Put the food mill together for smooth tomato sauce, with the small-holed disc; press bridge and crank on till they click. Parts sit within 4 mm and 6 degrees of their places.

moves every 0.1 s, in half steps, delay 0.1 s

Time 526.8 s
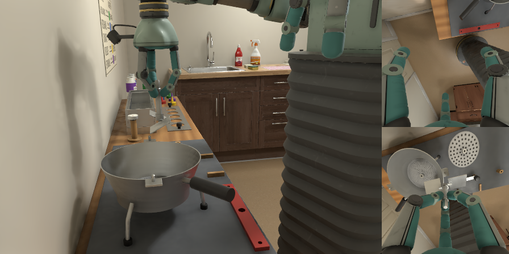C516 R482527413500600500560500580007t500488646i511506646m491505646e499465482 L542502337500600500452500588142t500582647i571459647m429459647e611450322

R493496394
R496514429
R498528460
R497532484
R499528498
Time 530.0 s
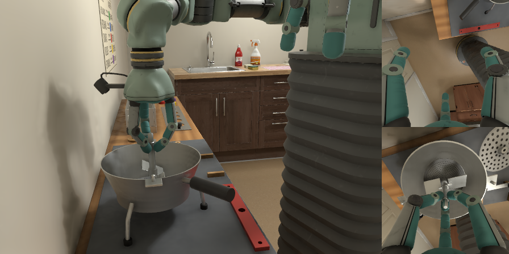C516 R480550391499600501558500581007t500488646i511506646m491505646e505480457 L542502337500600500452500588142t500582647i571459647m429459647e611450322

R500496503502498499500
R498498501
R500504500
R501510502500498500500
R503514503
R502514506
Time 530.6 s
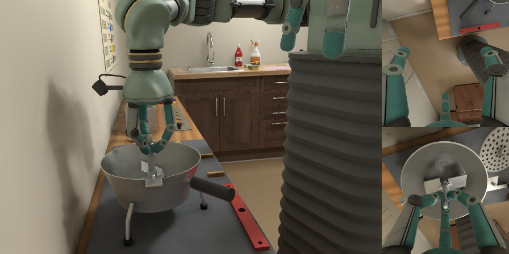C516 R480551391499600501557499582007t500488646i511506646m491505646e506481456 L542502337500600500452500588142t500582647i571459647m429459647e611450322

R504512505
R504510505i487492492m514494492
R503506503
hold
hold
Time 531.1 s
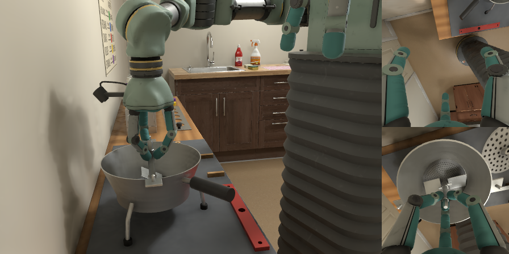C516 R480554391499600501557499582007t500488646i511506646m491505646e506483455 L542502337500600500452500588142t500582647i571459647m429459647e611450322

hold
R502498506m513494493
Rt500499501i496498498m503500499
Rt500473507i519511506m480512506
Rt500448506i539523505m460523506
Rt500442500i556533500m447531501
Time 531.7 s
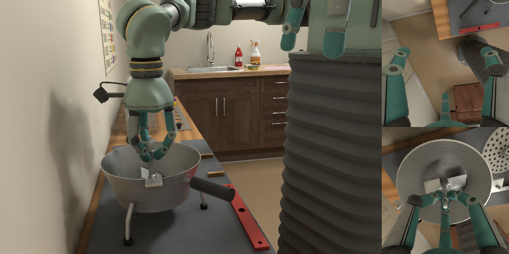C516 R480554391499600501557499582017t500481649i514507648m488507648e506483455 L543502337500600500452500588142t500582647i571459647m429459647e611450322

R503498503t500463496i543525495
Rt500479494i525515493m473515493
Rt500490496i510506496m487507495
Rt500493497
Rt500496499
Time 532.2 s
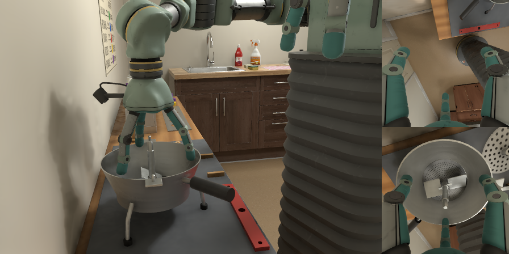C516 R480554391499600501557499582142t500420648i570540647m432539648e506483455 L542502337500600500452500588142t500582647i571459647m429459647e611450322

hold
R501494504t500507501i496498500m503498500
R501478504t500514500i489494500m510494500
R504456505500502500500m510494500
R517430504500508500500t500509499i491495499m509495499
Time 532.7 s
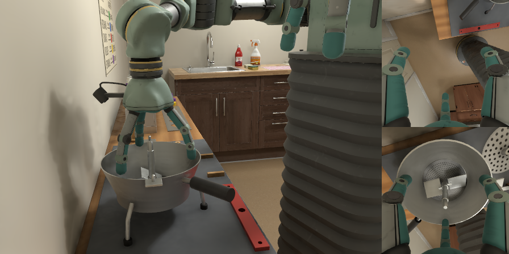C516 R480554391499600501557499582136t500424647i566538647m434538647e506483455 L542502337500600500452500588142t500582647i571459647m429459647e611450322

R535418502500518500500t500506500i490494500m509495500
R565428501500536500500t500505500i490494500m510494500
R595448499499556498500t500505500i489494500m511494500
R617468500499572498500t500506500i490494500m510494500
R628480498499578498500t500508500i490494500m510494500e496506508
